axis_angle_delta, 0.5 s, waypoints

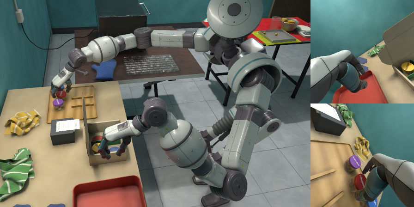R 1011 -297 61, 15 -25 -96, 86 51 0, 43, tips 22 14 153, 22 102 155, 9 54 92. L 761 392 246, 17 1 -99, -99 0 -17, 22, tips 22 -37 153, 30 -79 154, 6 -80 155. Base. Camera 803 1108 1047, -21 -76 -62, -97 22 5

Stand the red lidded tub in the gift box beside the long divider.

right position: 0.1 0.0 -0.2; rotation: -0.02 -0.97 0.23 0.1; gripper: 2.1; thumb: 0.0 0.8 0.0; index: 0.0 -1.0 0.0; middle: 0.0 0.0 0.0
left gripper: 2.2; thumb: 0.0 -0.1 0.0; index: 0.0 0.1 0.0; middle: 0.0 0.0 0.0
base: 0.0 0.0 0.0
